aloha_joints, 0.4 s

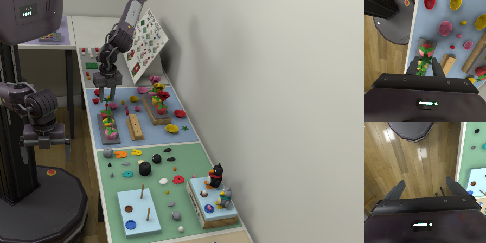R joints -10 2 -2 117 5 -107 43, 389 -224 174, 0 0 -100, 71 71 0, 110. L joints 58 64 -102 126 -63 -34 114, 260 220 123, -1 0 -100, 52 85 -1, 35. Torso joints 877. Base. Camera 1048 -773 975, -32 74 -59, 85 49 16
[1.018, 1.108, -1.779, 2.199, -1.098, -0.594, 1.994, 0.32, -0.176, 0.027, -0.029, 2.045, 0.079, -1.869, 0.743, 1.00, 0.877, 0.000, 0.000, 0.000]

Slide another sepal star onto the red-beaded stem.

[1.014, 1.109, -1.781, 2.195, -1.090, -0.596, 1.986, 0.30, -0.176, 0.027, -0.029, 2.045, 0.079, -1.869, 0.743, 1.00, 0.877, 0.000, 0.000, 0.000]
